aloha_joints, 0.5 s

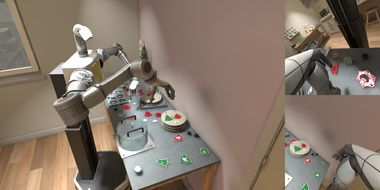R joints 62 95 -42 132 90 -64 34, 544 -318 1315, 0 0 -100, 90 43 0, 104, tips 9 -10 133, 25 112 135, 6 113 135, -11 113 131. L joints 21 82 -51 137 96 -54 -65, 327 287 960, 0 1 -100, 36 93 1, 43, tips 12 -10 134, 16 -92 136, 7 -47 80, -11 -43 71. Torso joints 873. Base. Camera 488 -1143 1845, -4 85 -52, 100 3 -3
[0.363, 1.434, -0.893, 2.397, 1.673, -0.940, -1.132, 0.42, 0.012, -0.010, 0.134, 0.016, -0.092, 0.136, 0.007, -0.047, 0.080, -0.011, -0.043, 0.071, 1.088, 1.657, -0.727, 2.303, 1.575, -1.113, 0.599, 1.00, 0.009, -0.010, 0.133, 0.025, 0.112, 0.135, 0.006, 0.113, 0.135, -0.011, 0.113, 0.131, 0.873, 0.000, 0.000, 0.000]

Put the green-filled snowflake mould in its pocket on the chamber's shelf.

[0.276, 1.169, -1.146, 2.432, 1.236, -1.035, -1.107, 0.42, 0.012, -0.010, 0.134, 0.016, -0.092, 0.136, 0.007, -0.047, 0.080, -0.011, -0.043, 0.071, 1.086, 1.656, -0.728, 2.303, 1.573, -1.112, 0.599, 1.00, 0.009, -0.010, 0.133, 0.025, 0.112, 0.135, 0.007, 0.113, 0.135, -0.011, 0.113, 0.131, 0.873, 0.000, 0.000, 0.000]
